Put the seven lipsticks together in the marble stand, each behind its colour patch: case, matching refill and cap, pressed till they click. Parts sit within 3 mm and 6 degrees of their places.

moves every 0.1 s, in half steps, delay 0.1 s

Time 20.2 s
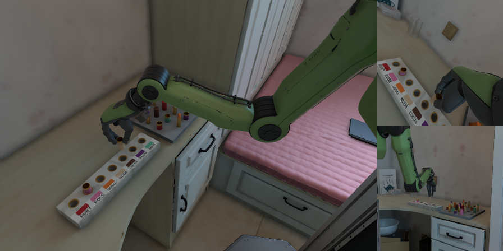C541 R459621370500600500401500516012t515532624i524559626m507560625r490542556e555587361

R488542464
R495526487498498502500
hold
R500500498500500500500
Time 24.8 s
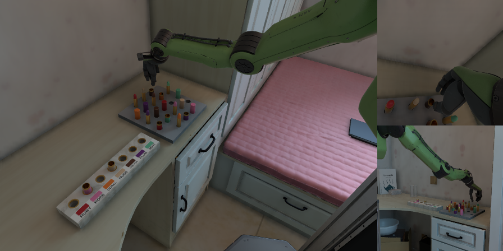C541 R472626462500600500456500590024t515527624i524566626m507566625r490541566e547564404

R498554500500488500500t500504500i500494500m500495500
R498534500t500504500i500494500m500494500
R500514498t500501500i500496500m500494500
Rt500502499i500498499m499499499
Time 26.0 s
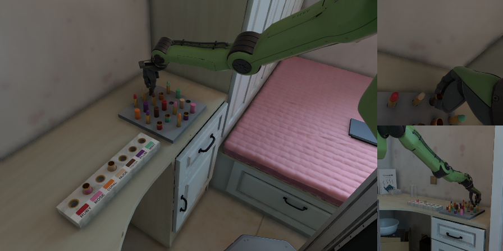C541 R472629461500600500454500589012t515533624i524559626m506561625r490541561e546564403

R489436414500492500500t501511497r500501497
R485462384500478500500
R481486365500466500500
R479496361498460500500r500501498
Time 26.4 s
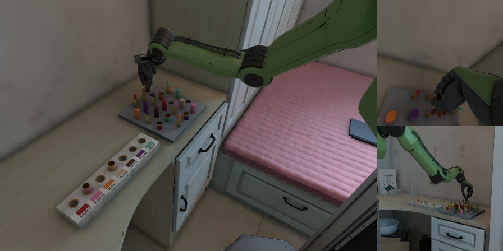C541 R470618442500600501447499585012t515533624i524559626m506561625r490542557e554572400

R479502359498456498500
R480502357498454500500
R480502357500452500500
R478502357500452500500
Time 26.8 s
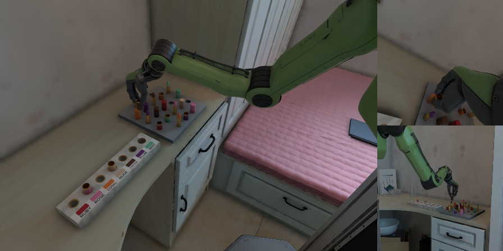C541 R467618414500600500423500564012t515533624i524559625m506561625r490543556e558581389

R478502355498452500500
R480504357498452500500
R480518367500454500500
R483534381500460500500
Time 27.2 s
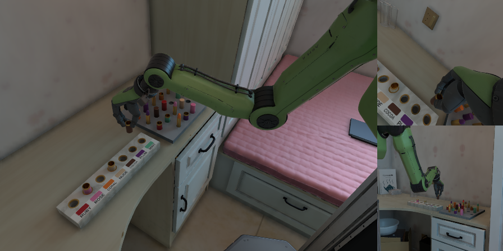C541 R463618385500600500406500534012t515533624i524559625m506561625r490543556e558586373

R489548416498472500500
R495550455498486500500
R498536484
R501514494
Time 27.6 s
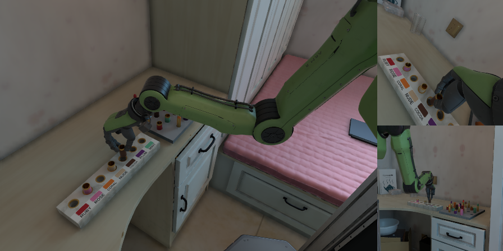C541 R461628371501600500401501517012t515533624i524559625m506561625r490543556e557588361

hold
hold
hold
hold
R496500500
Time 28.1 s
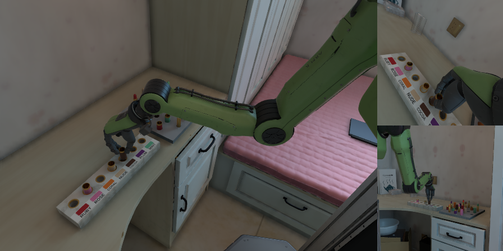C541 R461628370500600500401500517012t515533624i524559625m506561625r490543556e558588361

R494502501
hold
R498504502
R500508500
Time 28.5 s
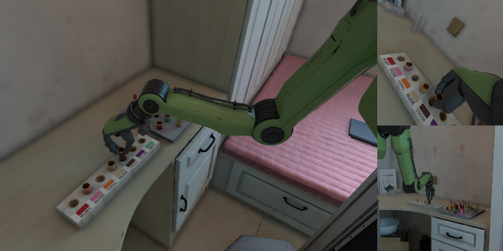C541 R460629371500600500402501517012t515533624i524559625m506561625r490543556e557588361

R500512500
R502516498
R502516498500498500500
R502516498
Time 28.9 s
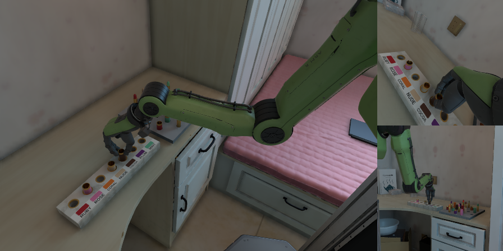C541 R460631371500600500401500517012t515533624i524559625m506561625r490543556e557588361

R500512500
R500508500
R500504500500500500500
hold
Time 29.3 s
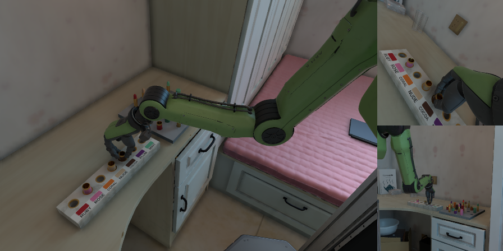C541 R461633370500600500401500517012t515532624i524558625m506560625r490543556e557588361

hold
R500502500t500506499i499497499m500497499
Rt500501500i500501500m500500501
R500500500t500499500i500502500m500502500
R500496500t500498500i500503500m500503500
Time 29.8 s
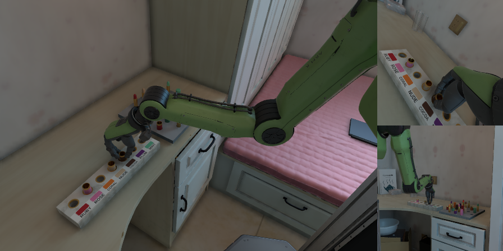C541 R461633370500600500401500517013t515531624i524559625m506561625r490543556e557588361

R502478502t500497500i500504500m500504500
R505460511500504500500t500496500i500504500m500504500
R522454537500514500500t500498500i500505500r500499503
R541460565500524500500r500498506
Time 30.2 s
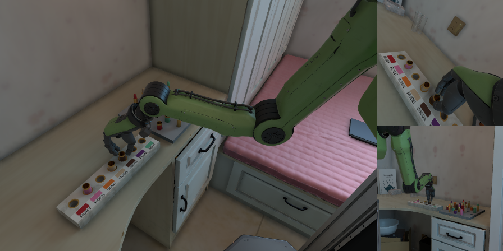C541 R461629371500600500402500518021t515528624i524563625m506565626r490543556e558588361

R558474593500536500500r500498508
R569488608500542500500t500502500i500499500m500499500r500499508
R572498615500546500500
R572500617500548500500t500501500r500500502
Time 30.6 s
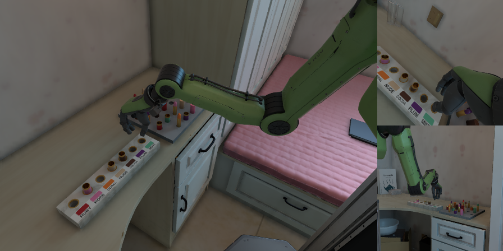C541 R472623388500600500408500540023t515528624i524566625m506566625r490540564e566589373

R572500617500552498500
R572500617500554498500
R572498615500558498500
R567498608500558500500
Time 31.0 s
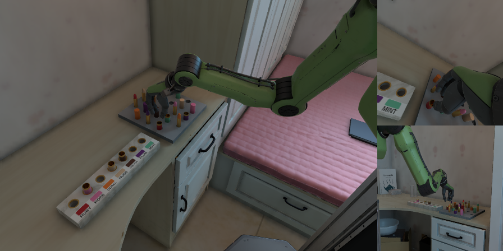C541 R486623412500600500429500570021t515529624i524565625m506565625r490540566e577586389

R553498586502550500500
R538498560502536500500
R521498532502520498500
hold
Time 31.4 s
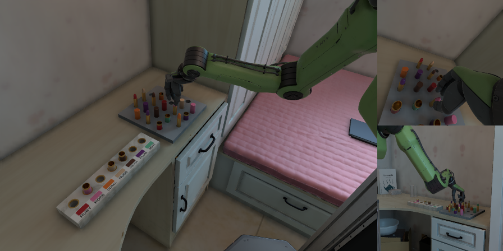C541 R497623430500600500457500590021t515529624i524565625m506565625r490540566e582581400

R502498502
R500498500500500500500
R500502500
R498518498500494500500
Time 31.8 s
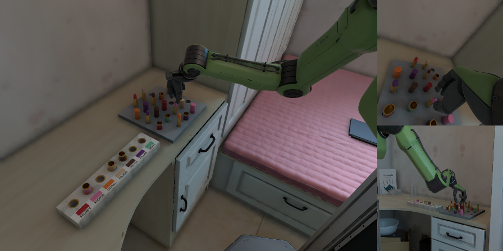C541 R498623431500600500460500592021t515529624i524565625m506565625r490540566e582580401

R498534498500488500500t500504500i500495500m500496500
R498544498500486500500m500495500
R500540500500488500500t500504500i500494500m500495500
R500526500500492500500t500504500i500494500m500495500
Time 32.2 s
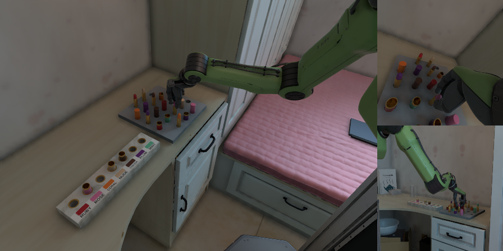C541 R498630431500600500453500588014t515532624i524561626m506561625r490540566e583581400

R500512500t500504500i500494500m500495500
Rt500504500i500494500m500495500
Rt500502499i499498499m500499499
Rt501507497i499497498m500498498r500500499
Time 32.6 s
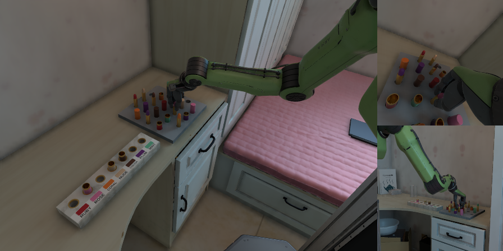C541 R498632431500600500451500587008t515533625i525556626m506557626r490540566e584582399

R500502500t502512496i498496498m500496497r500500497
Ri499495498
Rm500495498r500500497
R500488498500502500500t501510497i499494498r500500497
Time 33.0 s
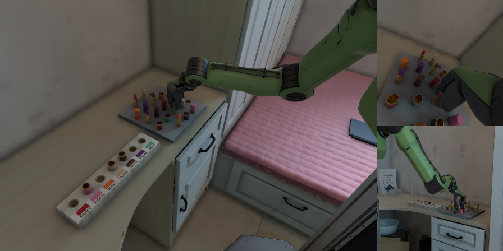C541 R498632431500600500451500587007t515535624i524556626m506558625r490540563e584582399

R498470498500506500500
R491452487r500500497
R478442465500494500500
R461448437500476500500r500501497
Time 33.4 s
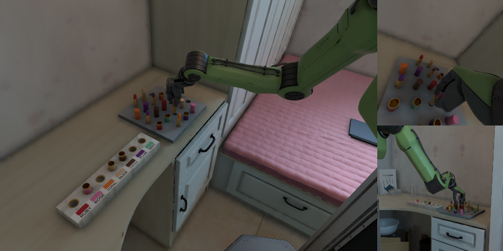C541 R497626429500600500453500588006t515535624i524556626m506558625r490540560e583581399

R445468411500458500500
R437486396500446500500
R432496390500444500500r500501498
R430498388500446500500
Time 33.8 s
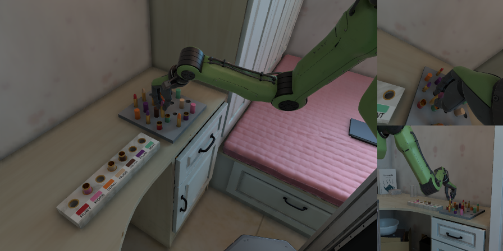C541 R486620411501600500428500570006t515535624i524556626m506558625r490541557e577585392

R432500388500450500500
R432500386500452502500
R432502386500454502500
R432500388500456500500
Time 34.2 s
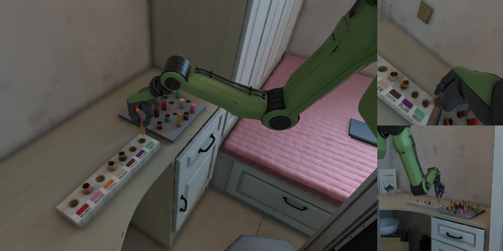C541 R472619389500600500408500540006t515535624i524556626m506558625r490542556e567589376

R432500388500458500500
R432500386500458500500
R434502386500460500500
R434498388500462502500
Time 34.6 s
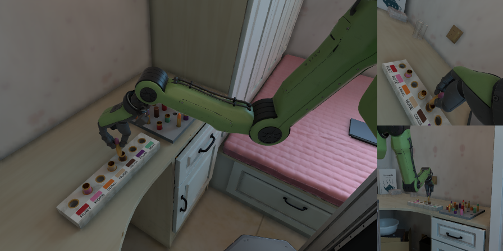C541 R458620366501600500401501510006t515535624i524556626m506558625r490542556e555587360

R435498392498466502500
R444498405498472500500
R460500429500480500500
R479500457500488500500
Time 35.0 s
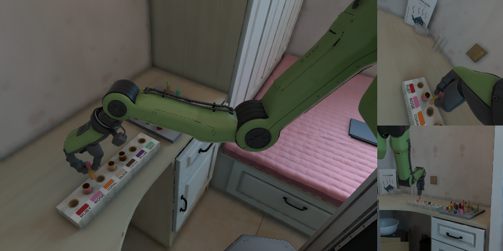C541 R446620345501600500401501487006t515535624i524556626m506558625r490542556e543580348

R492500481
hold
R500500500500500502500
hold
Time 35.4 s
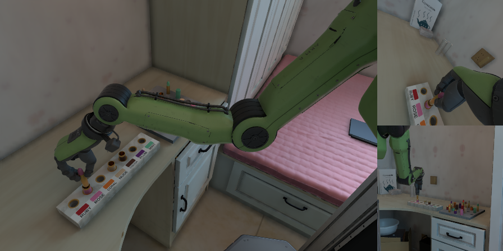C541 R444620342501600500401501484006t515535624i524556626m506558625r490542556e539578346

hold
R498502500
R498504502
R498508502500502500500
R500512502
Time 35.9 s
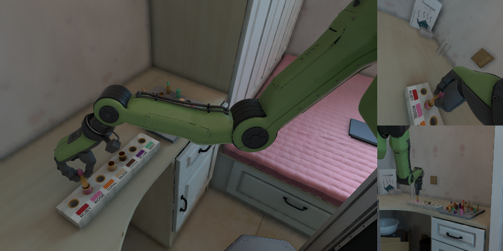C541 R443620342500600500401500484006t515535624i524556626m506558625r490542556e540578346

R500514500
R500512500
R500506500
R500502500
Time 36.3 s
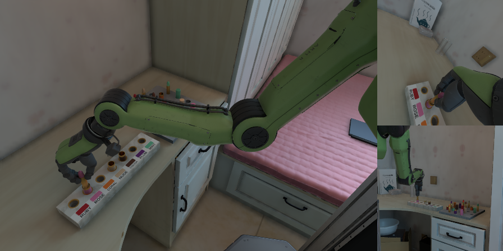C541 R443623342500600500401500484006t515535624i524556626m506558625r490542556e540578346

hold
hold
R500510500t503516494i497491496m499492496r500501500
R502520500t503522492i497488495m499489495
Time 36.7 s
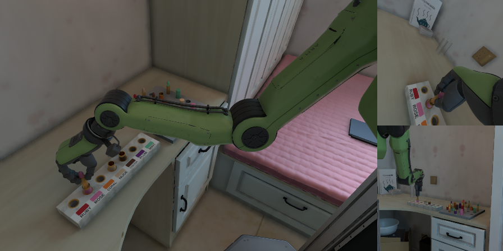C541 R443623342500600500401500485006t515535624i524556626m506558625r490542556e540578346

R502526500500502500500
R502524500
R502522500i497488495
R504522500
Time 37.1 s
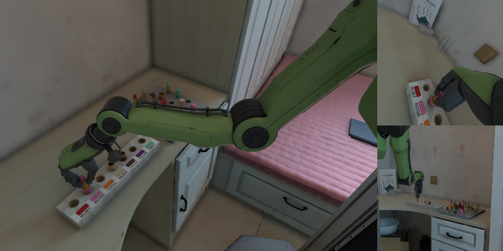C541 R443627342499600500401499485005t515537624i524555625m506557625r490543556e540578347

R504528500
R504532500
hold
R506530501
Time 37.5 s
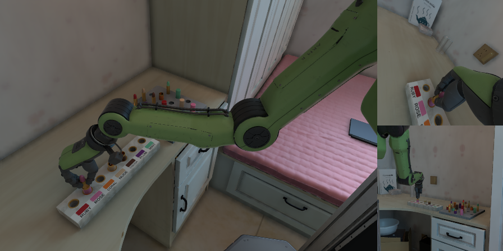C541 R443628342498600500401498486004t515536624i524555625m506557625r490543556e540578347

hold
hold
R506518499t501511496i499494498m500495498
R506506499t500501500i500500501m500499500
R504504498t500499500i500502500m500501500
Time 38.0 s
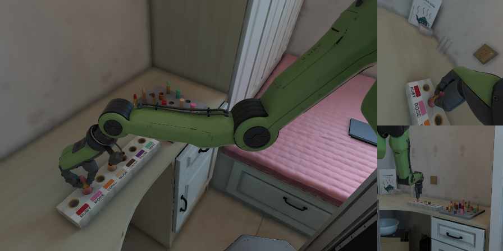C541 R443628342498600500401498486005t515536624i524555625m506557625r490543556e540578347

R502500500t500497500i500503500m500503500
R504484500t500497500i500504499m500504500
R504462500500498498500t500495500i500507500m500506500r500499502
R505444507500500500500i499506500r500498506
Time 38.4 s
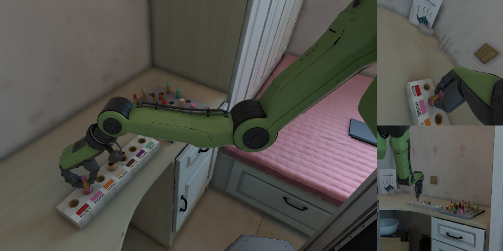C541 R444627342500600500401500485011t515533624i524559625m506560625r490543556e541579347

R514442518500504500500r500497507
R537460546500512500500m501501500r500498506
R557482571500522498500t500497500i500503500m501502500r500500504
R571496590500530498500i500502500r500500503
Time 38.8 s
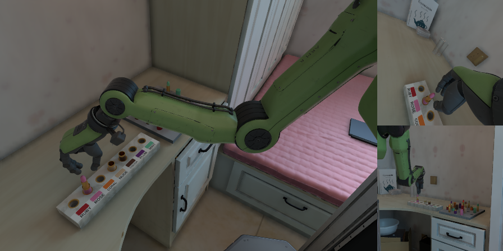C541 R447616346500600500401500489020t515529624i524564625m506565625r490540563e543580348

R576500597500534500500
R578500599500536500500
R579500601500538500500
R579500601500540498500
